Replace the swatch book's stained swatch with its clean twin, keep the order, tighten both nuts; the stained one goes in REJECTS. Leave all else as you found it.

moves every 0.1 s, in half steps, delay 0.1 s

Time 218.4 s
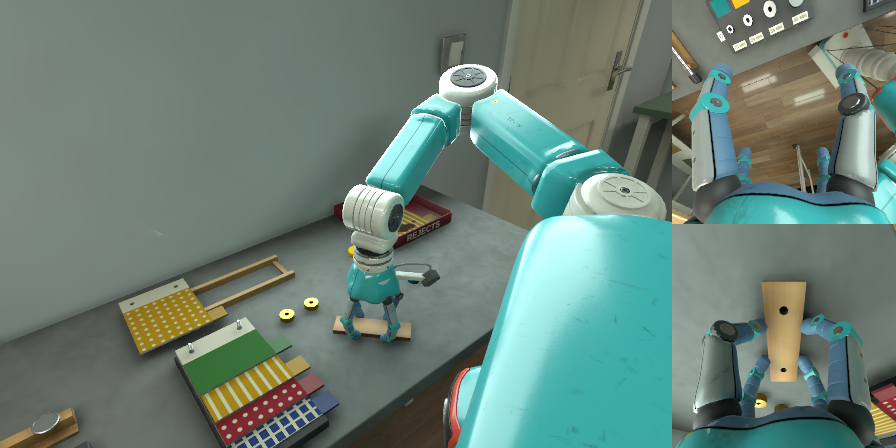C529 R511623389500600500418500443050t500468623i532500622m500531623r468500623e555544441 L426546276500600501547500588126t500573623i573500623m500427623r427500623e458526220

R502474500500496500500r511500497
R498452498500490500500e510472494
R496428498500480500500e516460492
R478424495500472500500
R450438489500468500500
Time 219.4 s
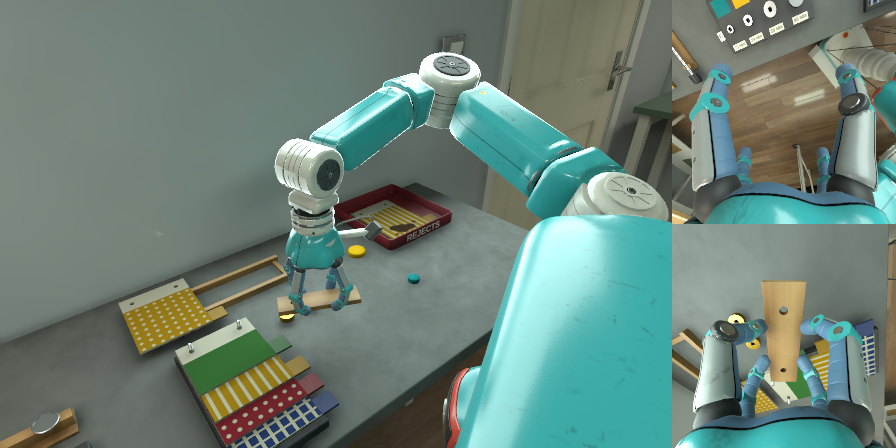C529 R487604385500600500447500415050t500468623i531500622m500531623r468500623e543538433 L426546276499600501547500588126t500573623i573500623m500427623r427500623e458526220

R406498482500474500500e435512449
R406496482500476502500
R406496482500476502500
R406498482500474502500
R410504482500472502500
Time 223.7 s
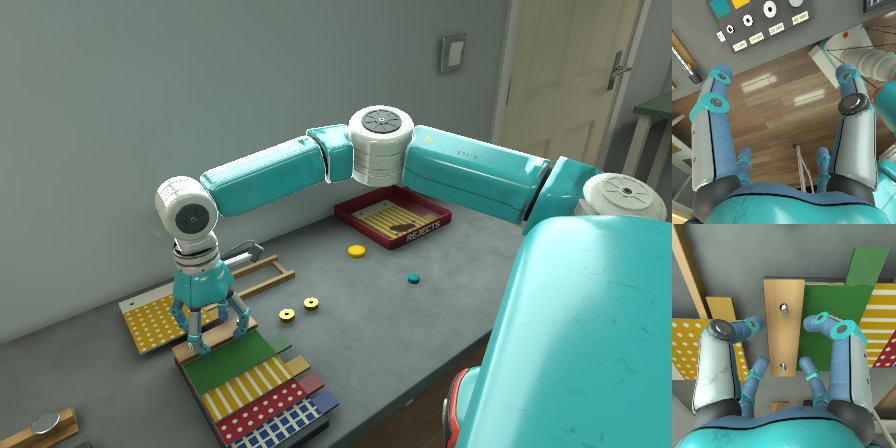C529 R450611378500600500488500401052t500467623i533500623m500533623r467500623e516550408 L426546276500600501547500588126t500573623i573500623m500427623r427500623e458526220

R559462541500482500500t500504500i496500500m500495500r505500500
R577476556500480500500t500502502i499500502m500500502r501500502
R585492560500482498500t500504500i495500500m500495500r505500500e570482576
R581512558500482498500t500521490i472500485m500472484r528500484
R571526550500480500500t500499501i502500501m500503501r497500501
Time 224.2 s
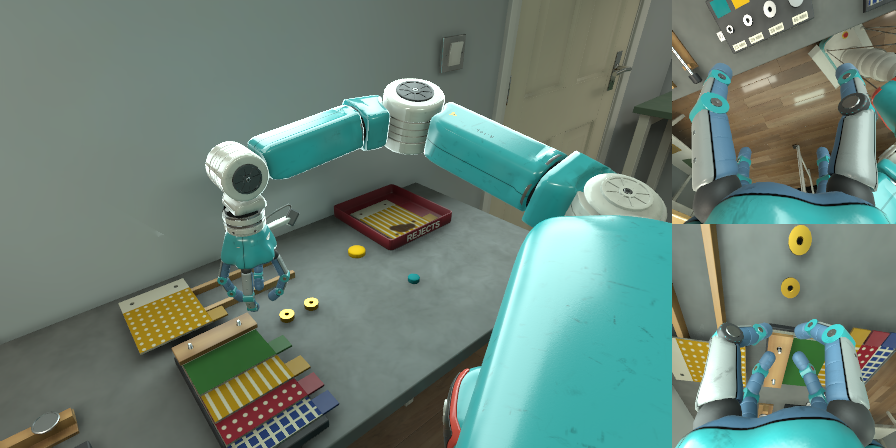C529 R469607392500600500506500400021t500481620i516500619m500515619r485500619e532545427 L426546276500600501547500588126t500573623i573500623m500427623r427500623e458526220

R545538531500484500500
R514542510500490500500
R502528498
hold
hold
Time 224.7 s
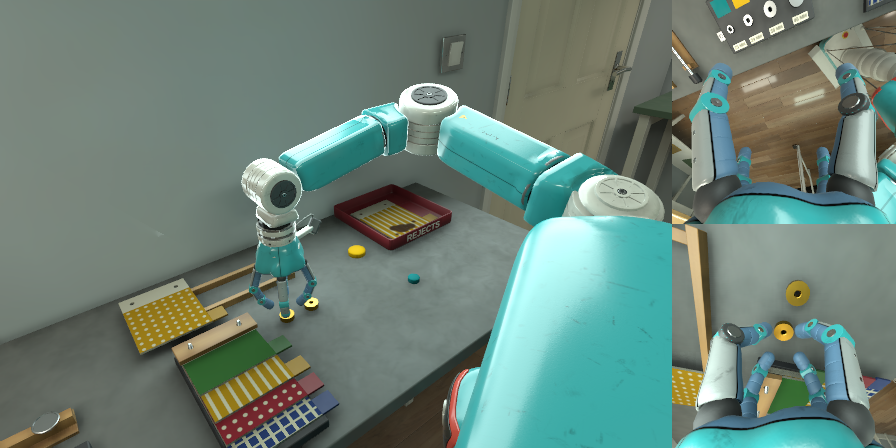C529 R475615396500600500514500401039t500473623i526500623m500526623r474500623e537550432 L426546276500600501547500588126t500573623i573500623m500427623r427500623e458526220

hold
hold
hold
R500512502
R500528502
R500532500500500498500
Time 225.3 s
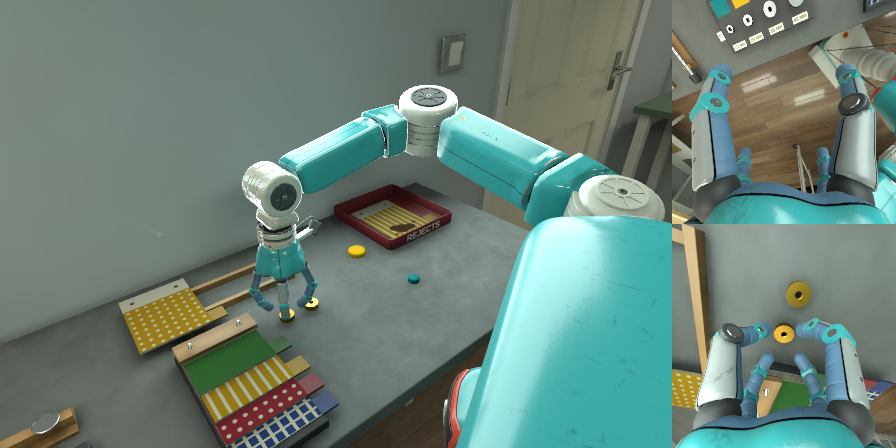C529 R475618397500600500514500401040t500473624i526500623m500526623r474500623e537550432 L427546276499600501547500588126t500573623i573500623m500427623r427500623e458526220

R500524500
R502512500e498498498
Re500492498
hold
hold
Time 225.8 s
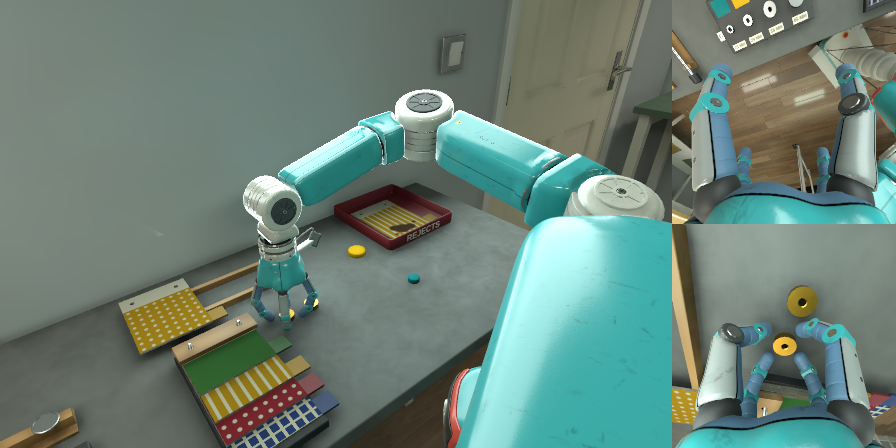C529 R475622397501600500514500401040t500473624i526500623m500526623r474500623e535552432 L426546276500600501547500588126t500573623i573500623m500427623r427500623e458526220

Rt500505500i496500500m500496500r504500500
Rt500506500m500495500r505500500
Rt500506500i495500500m500495500r505500500
Rt500506500i495500500m500495500r505500500
Rt500506500i495500500m500495500r505500500
Rt500506500i495500500m500495500r505500500
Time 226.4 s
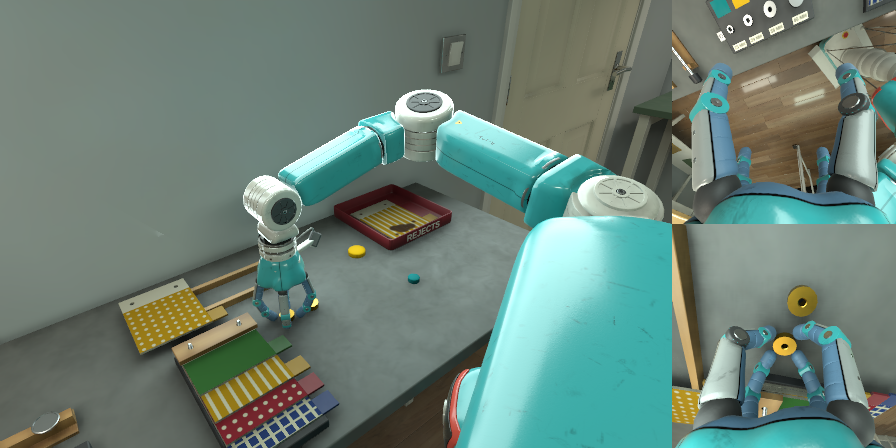C529 R475622397501600500514500401028t500480624i522500623m500522623r479500623e535552432 L426546276500600501547500588126t500573623i573500623m500427623r427500623e458526220

Rt500506500i495500500m500495500r505500500
Rt500501499i495500500m500499500r505500500
Rt500503499i498500500m500497499r502500500
Rt500508496i491500496m500489495r509500496
Rt500513493i484500491m500482491r516500491
Rt500516491i480500488m500478488r520500488
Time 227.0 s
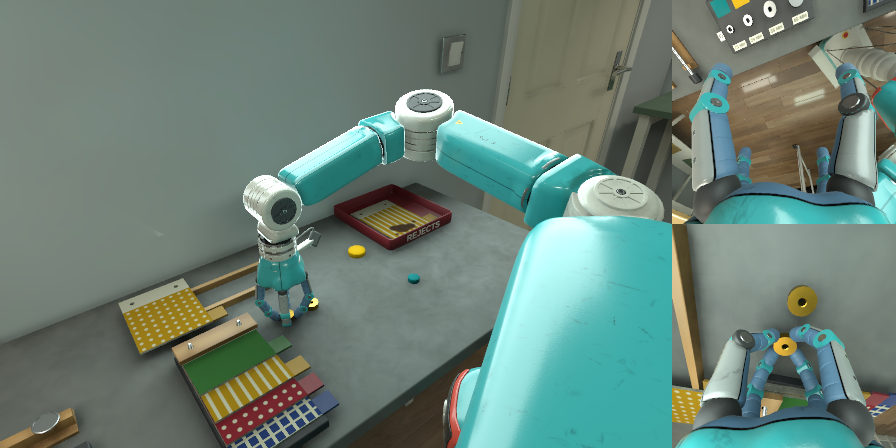C529 R475622397501600500514500401020t500485624i517500624m500518624r484500624e535552432 L426546276500600501547500588126t500573623i573500623m500427623r427500623e458526220

R500494498t500515492
R500478498502496500500
R502460498502486500500
R502442500500456500500
R498430498500426502500
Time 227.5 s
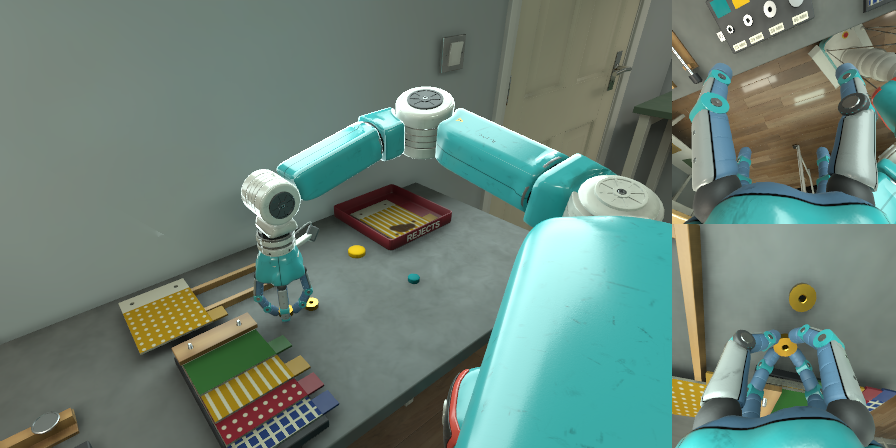C529 R475618397501600501519500402018t500486623i516500623m500518623r484500623e536550432 L426546276500600501547500588126t500573623i573500623m500427623r427500623e458526220

R488436488500412500500
R473450477500408500500
R455468465500408500500e461498465
R445484459500408500500e449504453
R443494455500408500500e449510449
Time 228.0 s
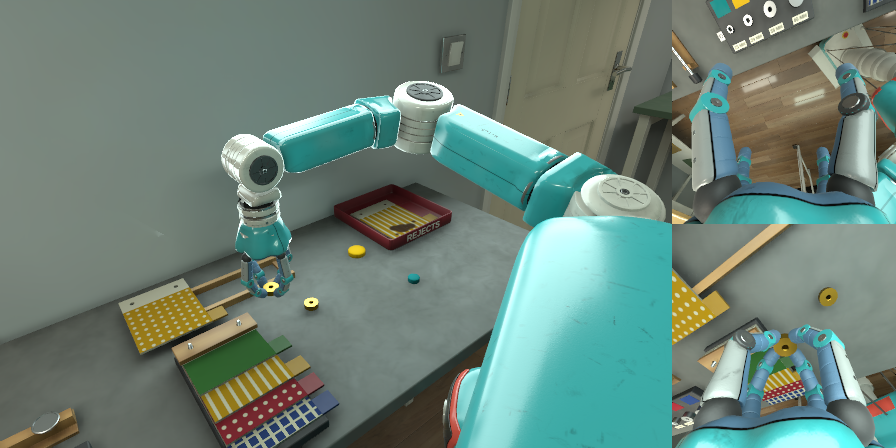C529 R467604391500600500588500452018t500486623i516500623m500518623r484500623e528548424 L426546276499600500547500588126t500573623i573500623m500427623r427500623e458526220

R449500459500412500500
R469504475502432502500
R490506490500456502500
R500502498500478502500
hold
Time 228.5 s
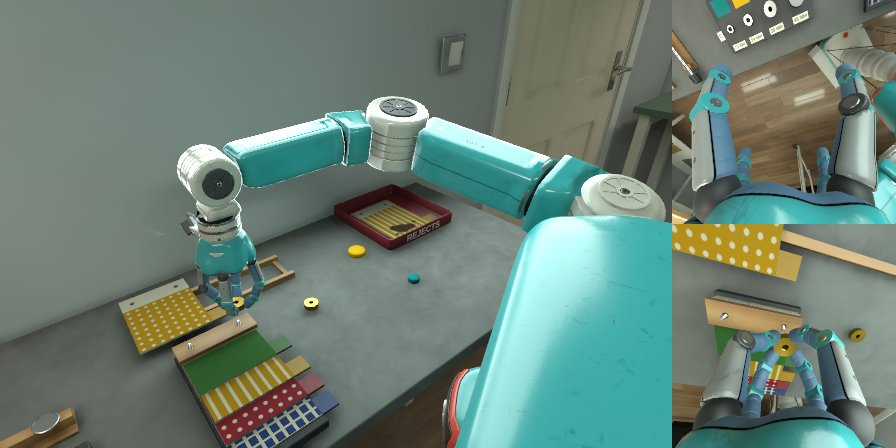C529 R458605384500600500599500511018t500486623i516500623m500518623r484500623e522551417 L426546276500600501547500588126t500573623i573500623m500427623r427500623e458526220

hold
R500498500
hold
hold
R502502498500494500500
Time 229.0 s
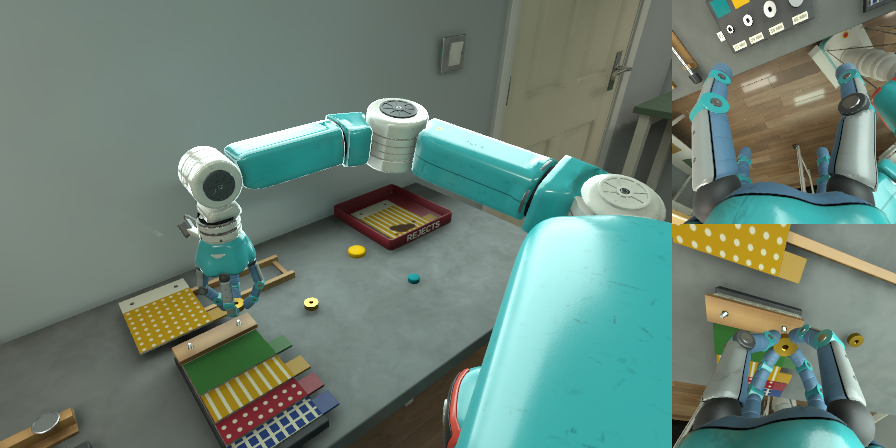C529 R457605384500600501599500513018t500486623i516500623m500518623r484500623e522551417 L426546276500600501547500588126t500573623i573500623m500427623r427500623e458526220

R502506498500486500500
R500512498498482500500
R500514498498478500500
R500514498500482500500
R502510498500490500500
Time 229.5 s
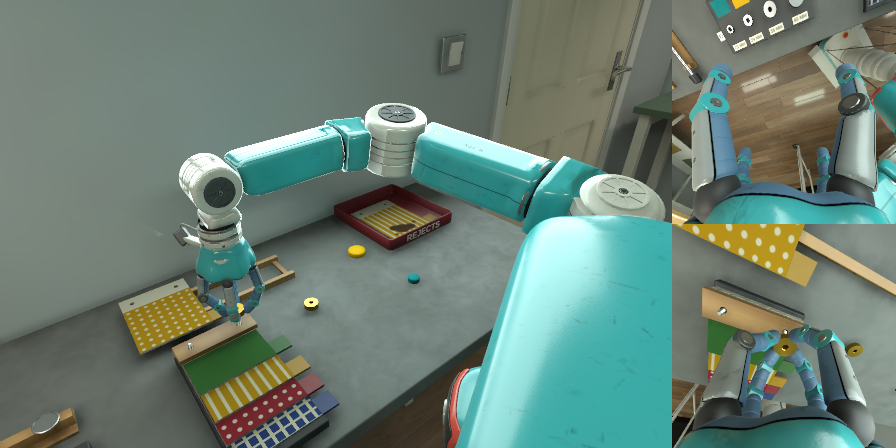C529 R457609384500600500596500528018t500486623i516500623m500518623r484500623e521554418 L426546276500600501547500588126t500573623i573500623m500427623r427500623e458526220

R502508500500496500500
R502506500
R502508500
R502506498
R500504500
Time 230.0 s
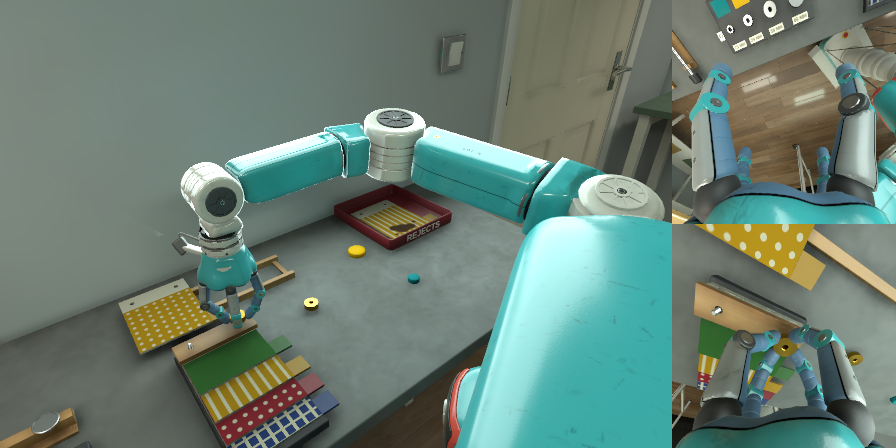C529 R457612384500600500595500531018t500486623i516500623m500518623r484500623e521555418 L426546276500600501547500588126t500573623i573500623m500427623r427500623e458526220

hold
hold
hold
R502500500500522500500e500490498
R500500500500548500500
R500500500500574500500
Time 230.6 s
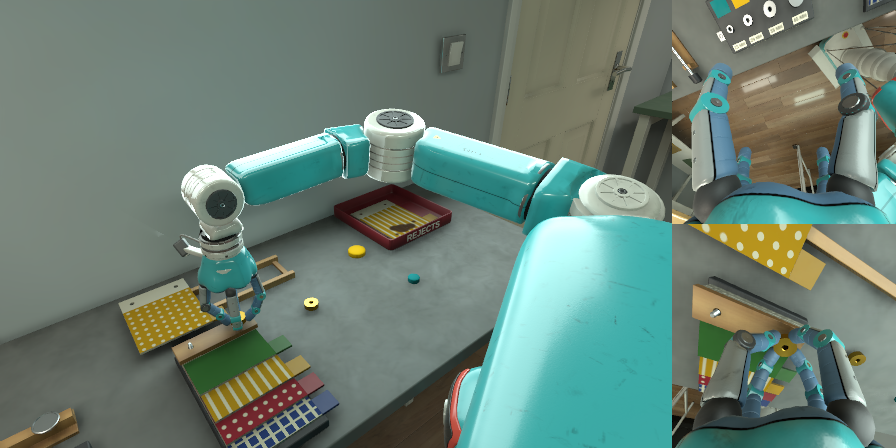C529 R457612384500600500598500520018t500486623i516500623m500518623r484500623e521554418 L426546276500600501547500588126t500573623i573500623m500427623r427500623e458526220

R502500500500596500500
R502500498500606500500
R502500498500606498500e500490496
R502500498498606498500t500513493i481501490r519501490
R502500498500608500500
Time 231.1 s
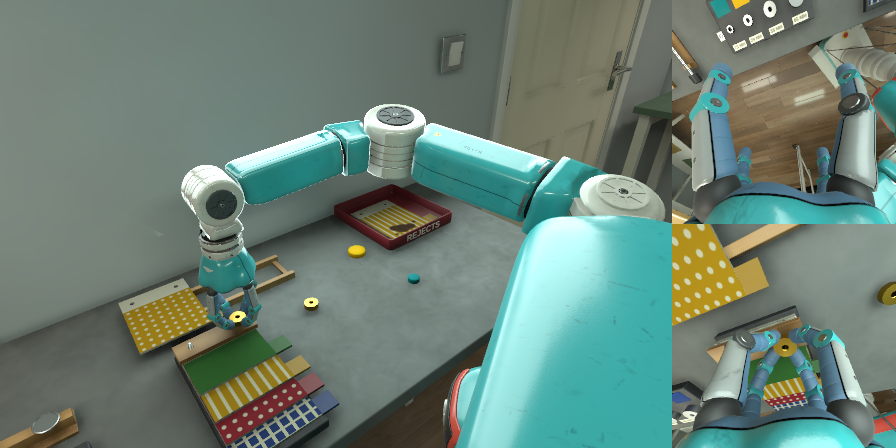C529 R457612384500600500582500443018t500486623i516500623m500517623r485500623e521553417 L426546276500600501547500588126t500573623i573500623m500427623r427500623e458526220

R500500496500608500500e500490496
R500500496500608500500
R500500496500608500500
R500500496498606500500e500488496
R500500496498606500500
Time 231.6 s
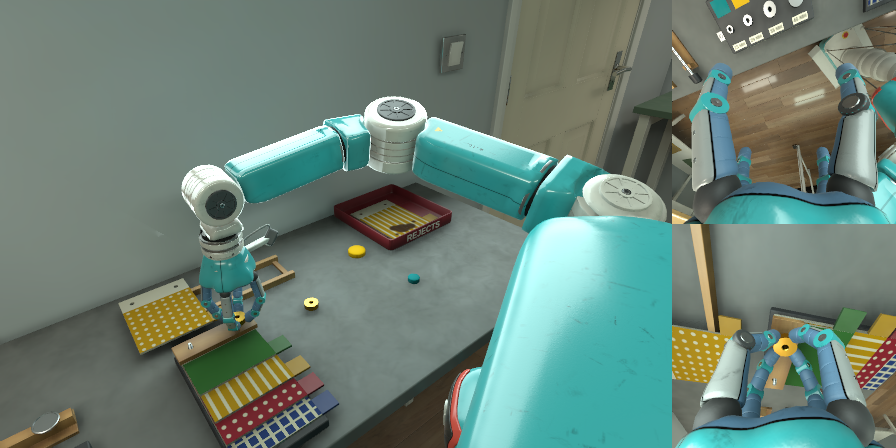C529 R457612384500600500486500401018t500485623i517500623m500517623r485500623e521549416 L427546276499600501547500588126t500573623i573500623m500427623r427500623e458526220

R500500496500608500500
R500500496500608500500e500488494
R500500496498606500500
R498500496498606500500
R498500498500608500500e498484490
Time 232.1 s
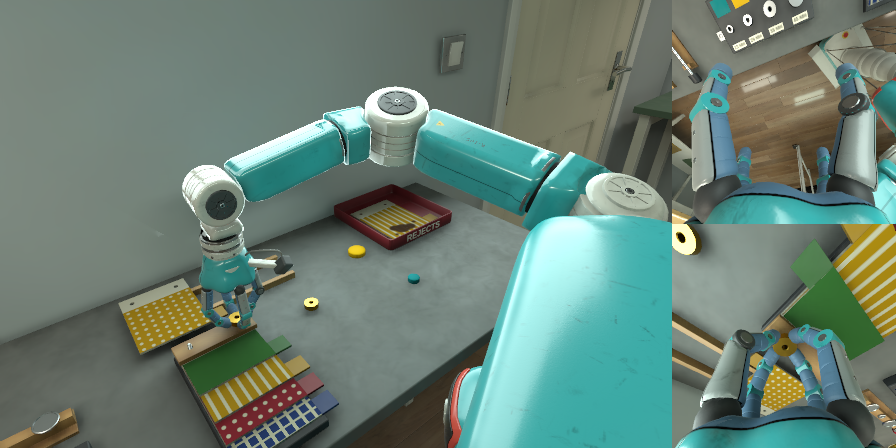C529 R457612384500600500409500458018t500485623i516500623m500517623r484500623e521547415 L427546276499600501547500588126t500573623i573500623m500427623r427500623e458526220

R500500498500608500500
R500500498500608500500
R500500500498608500500
R498500500500608500500e500484490
R498500500500606500500
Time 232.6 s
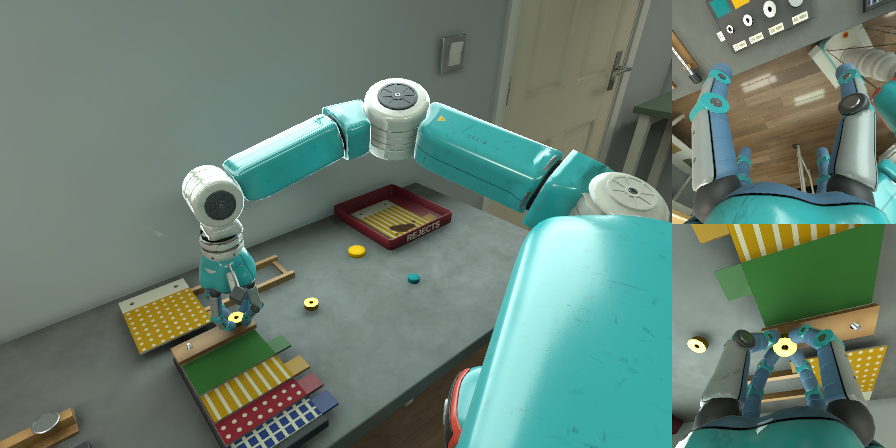C529 R457612384500600500411501546018t500485623i516500623m500517623r484500623e521544414 L427546276499600501547500588126t500573623i573500623m500427623r427500623e458526220

R500500500500606500500
R500500502500608500500e500484490
R500500502500608500500
R500500502500608500500e500480486
R500500502500608500500
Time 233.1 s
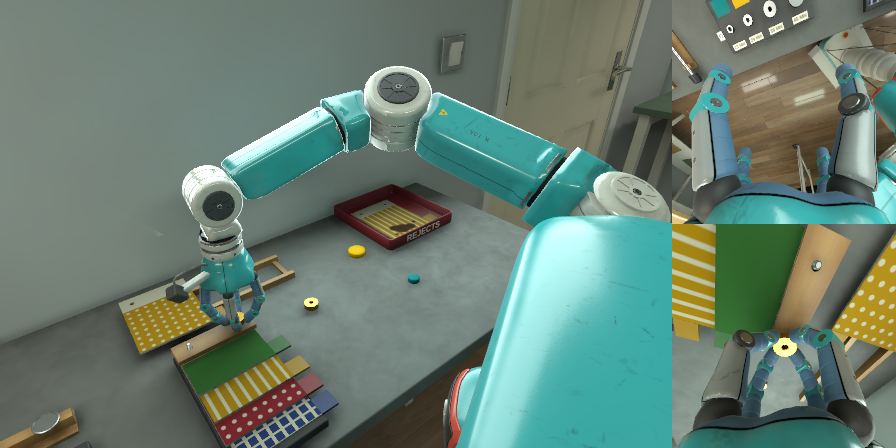C529 R457612383500600500501500600018t500485623i516500623m500517623r484500623e521538410 L427546276500600501547500588126t500573623i573500623m500427623r427500623e458526220

R500500502500608500500
R502500502500600500500
R502500502500562500500
R502500502500524500500
hold
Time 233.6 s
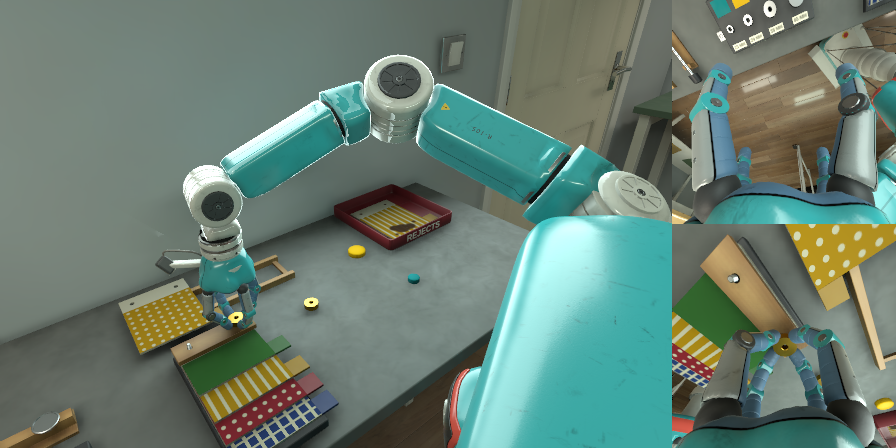C529 R457612384500600499569500572018t500485623i516500623m500517623r484500623e521535408 L426546276500600501547500588126t500573623i573500623m500427623r427500623e458526220

hold
R502500502500492500500t500510495i485500492m501485492r515500492e498498496
R502500502500476500500t500504499i495500498m500495498r505500498
R502500502502442500500t500499500i501500500m500501500r499500500
R502500502502410500500t500498500i502500500m500502500r498500500
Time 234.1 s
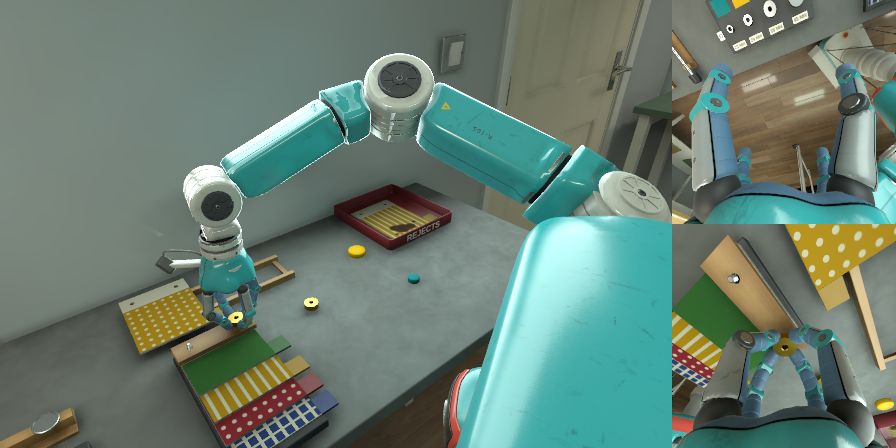C529 R457612384500600499565501576019t500485623i517500623m500518623r484500623e521535408 L426546276500600501547500588126t500573623i573500623m500427623r427500623e458526220

R502500502500394500500t500497500i503500500m500503500r497500500e500518514
R502498500500390500500t500496500i504500500m500504500r497500500
R502498500500392500500t500495499i504500500m500504500r496500499
R502498500500392500500i502500500m500501500r498500500e500516510
R502496500500392502500t500498499
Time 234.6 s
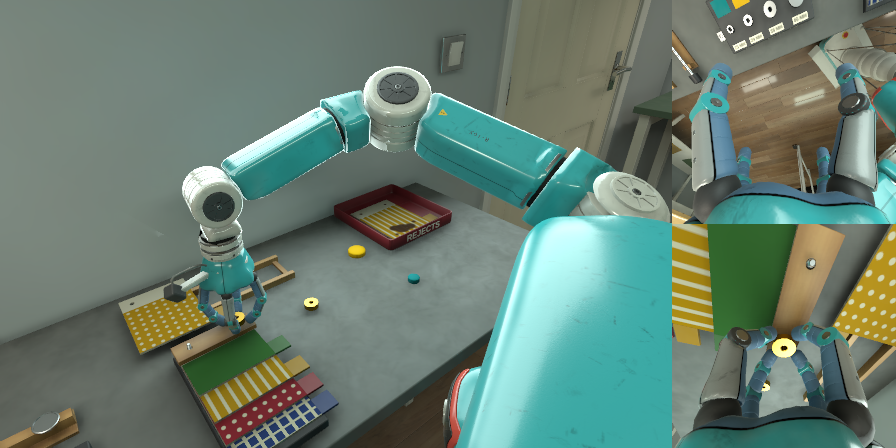C529 R457613384500600500476501597029t500479624i521500623m500522623r480500623e521540412 L426546276499600501547500588126t500573623i573500623m500427623r427500623e458526220

R502496498500392502500
R502498500502392500500t500501500
R500498500502392500500e498514504
R500498498500392500500
R502496498500392500500
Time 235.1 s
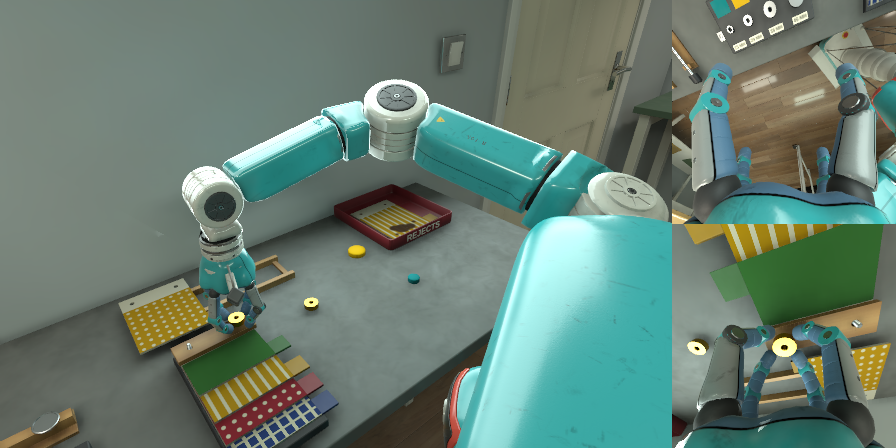C529 R457613384500600500405500530030t500478623i522500623m500522623r478500623e521544414 L426546276500600501547500588126t500573623i573500623m500427623r427500623e458526220

R504496500500392500500e500508504
R502496498500392500500
R502498498500392502500
R502498500500392502500
R502496500500392500500e500512504
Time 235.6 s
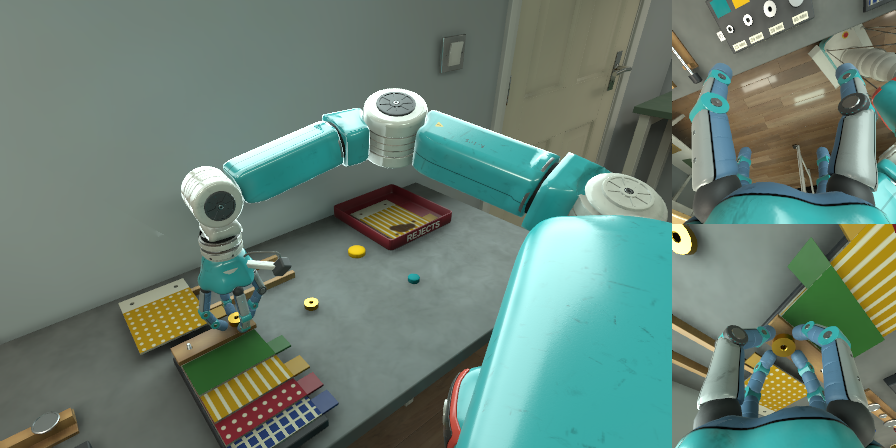C529 R457613384500600500425500434030t500478623i522500623m500522623r478500623e521548416 L426546276500600501547500588126t500573623i573500623m500427623r427500623e458526220

R502498500502392500500
R500498498500392502500e496510500
R500498498500392500500
R502496500500392500500
R502496498500392502500e498508502
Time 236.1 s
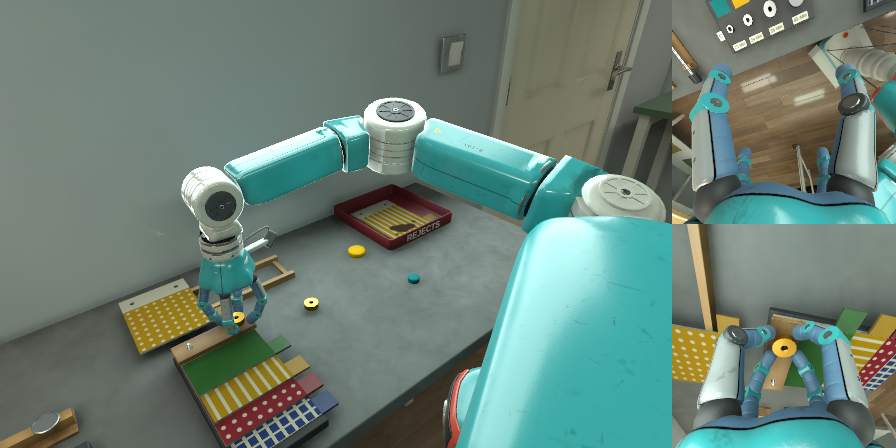C529 R457613384501600500527499404030t500478623i522500623m500522623r478500623e521552417 L426546276500600500547500588126t500573623i573500623m500427623r427500623e458526220

R502498500500392502500
R502498498500392500500
R502498500502392500500e502506502
R502496500500392502500
R502496498500392502500
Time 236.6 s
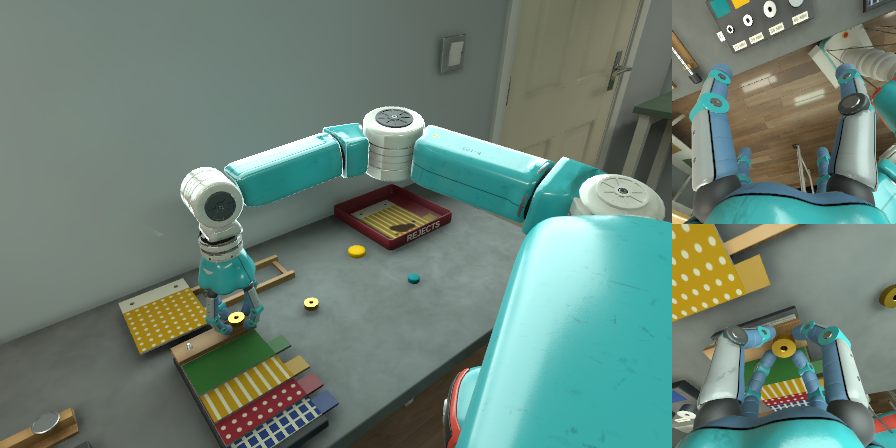C529 R457613384501600500593499463030t500478623i522500623m500522623r478500623e521554417 L426546276500600500547500588126t500573623i573500623m500427623r427500623e458526220

R502498498500400500500e500506500
R502498500500436500500
hold
R502496500
hold
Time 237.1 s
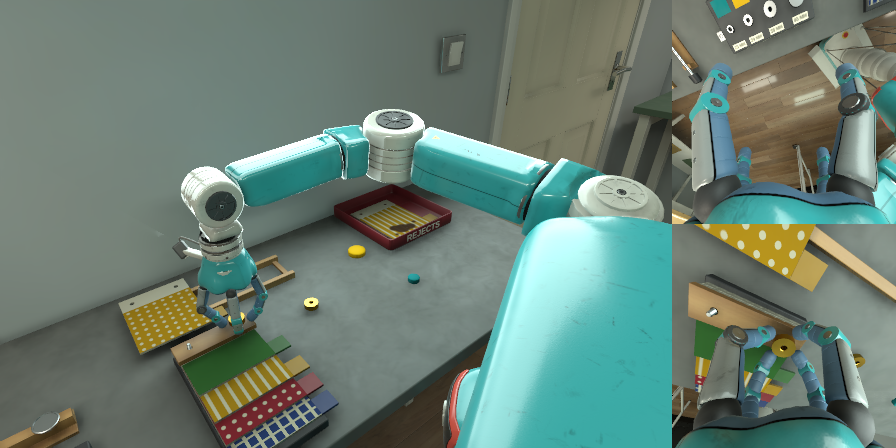C529 R457613384500600499595500531030t500478623i522500623m500522623r478500623e521555418 L426546276500600501547500588126t500573623i573500623m500427623r427500623e458526220

Rt500504500i496500500m500496500r505500500
R500494498500502500500t500505500m500495500
R502492498502506500500i495500500m500495500r506500500
R502494498502518502500t500505500i495500500m500495500r506500500
R502496500500536502500t500501500i495500500m500495500r506500500
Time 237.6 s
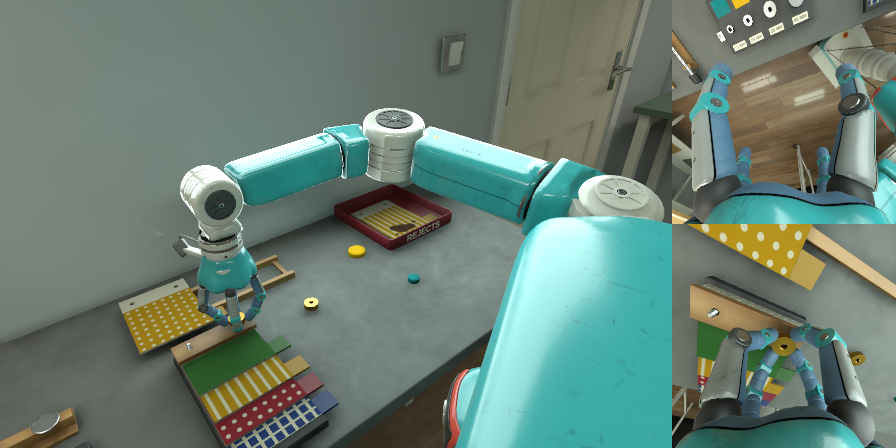C529 R457612384500600500596500527022t500482623i518500623m500518623r482500624e521555417 L426546276500600501547500588126t500573623i573500623m500427623r427500623e458526220

R502496500498566500500t500503499i496500498m500495498r505500498
R502498500500592500500t500508496i488500494m500488494r513500493e500492498
R502498500500604500500t500511495i486500492m500485492r516500491
R502498500500606500500t500510495e498490496
R502496500498606500500m500487493
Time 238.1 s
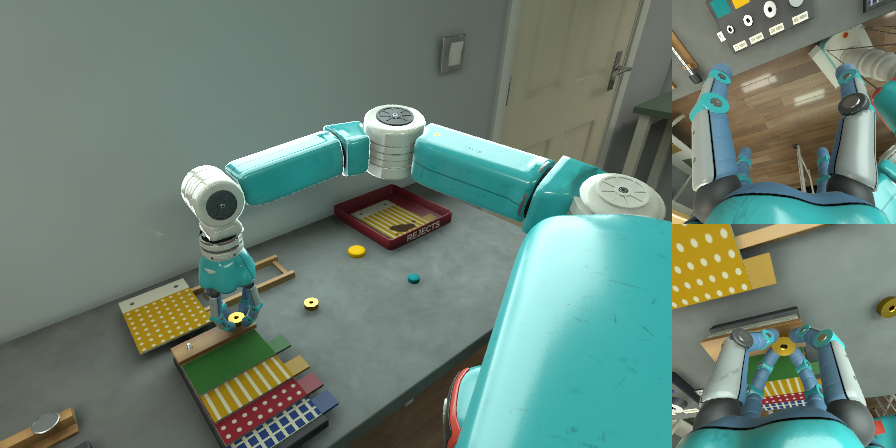C529 R457612384500600500589500454019t500484623i516500623m500516623r484500624e521554418 L426546276500600501547500588126t500573623i573500623m500427623r427500623e458526220

R502496500500608500500
R502496500500608500500r514500492e502488498
R502496500500606500500
R502496500498606500500e498490496
R502496500498606500500
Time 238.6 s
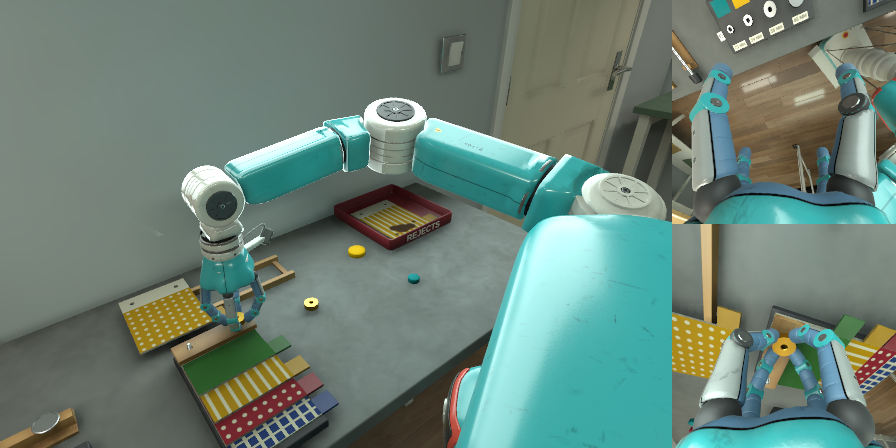C529 R457612384500600500498500400019t500484623i516500623m500516623r484500623e521550417 L426546276500600501547500588126t500573623i573500623m500427623r427500623e458526220

R502496500500608500500e500488496
R502496498500608498500
R502496498500606500500e500486494
R502496500500606500500
R502496500498606500500e500488496
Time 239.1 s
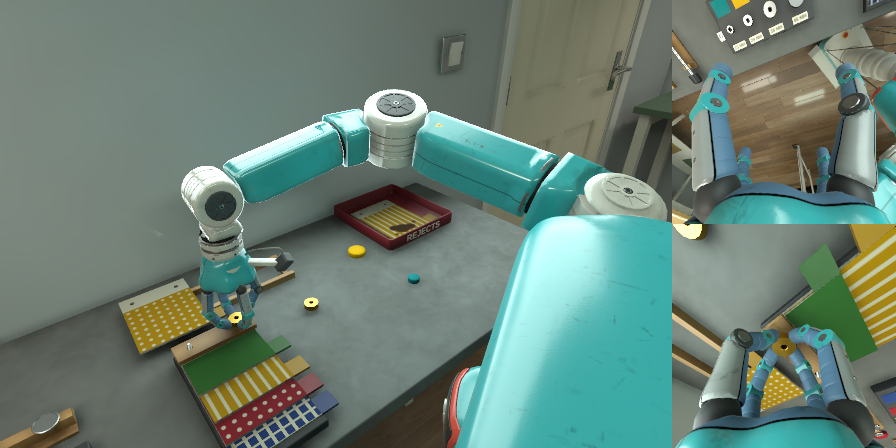C529 R457613384500600500420500440019t500484623i516500623m500516623r484500623e521548416 L426546276500600500547500588126t500573623i573500623m500427623r427500623e458526220

R502496498498608500500
R502496500500606500500
R502496498500606500500e500482492
R502496498500608500500
R502496500500606500500
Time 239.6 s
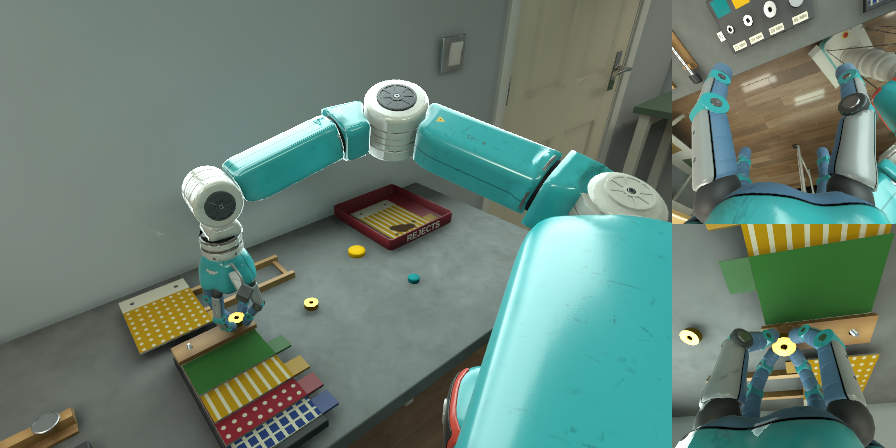C529 R457613384500600500411500546019t500484623i516500623m500516623r484500623e521543414 L426546276499600501547500588126t500573623i573500623m500427623r427500623e458526220

R500496500500606500500e500484490
R500496500500606500500
R500496500500606500500
R502496500500608500500m500486492r515500492e500484490
R502496500500608500500
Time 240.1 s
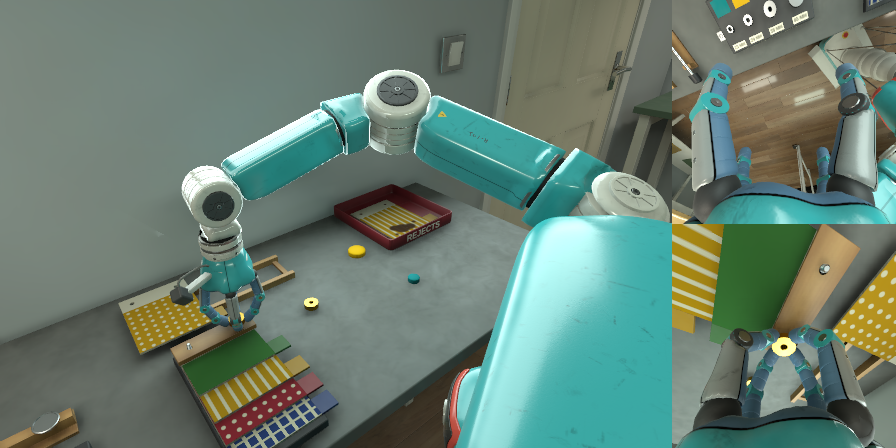C529 R457613384501600500481500598019t500484623i516500623m500516623r484500623e521541412 L426546276500600501547500588126t500573623i573500623m500427623r427500623e458526220

R502496500500606502500t500510495i485500493m500485492r516500492e500478486
R502496500500606502500
R502496500500600500500
R502496500500562500500
R502496500500522500500
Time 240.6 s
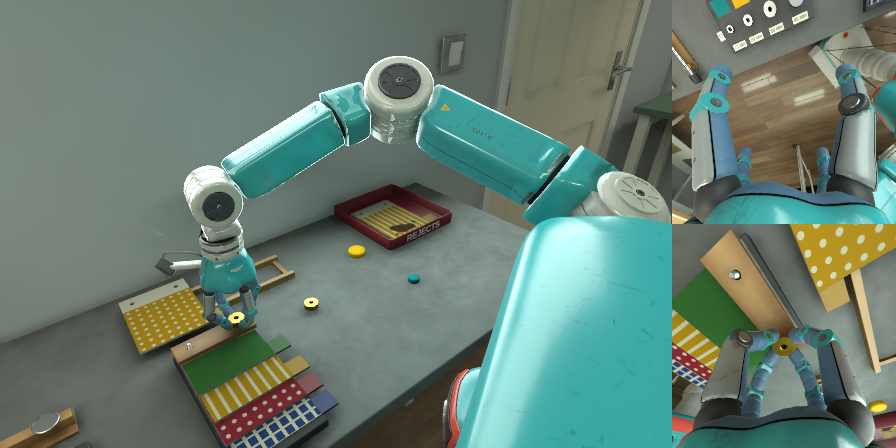C529 R457613384500600500568500573019t500484623i516500623m500516622r484500623e521536409 L426546276500600501547500588126t500573623i573500623m500427623r427500623e458526220

hold
hold
R502496500500490500500t500508496i489500495m500489495r512500494
R502496500500476500500t500503499i496500499m500496499r504500499
R502496500502442500500t500499500i501500500m500501500r499500500e498504502
